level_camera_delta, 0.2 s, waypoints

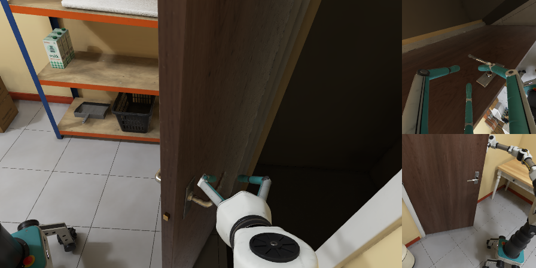R 100 444 307, 1 62 79, -82 45 -35, 54, tips 0 -34 200, 29 17 200, -28 16 200. Base. Camera 1570, 7 69 72, 99 -10 0

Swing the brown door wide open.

R494501503t500500500i500500500m500500500 B500500500
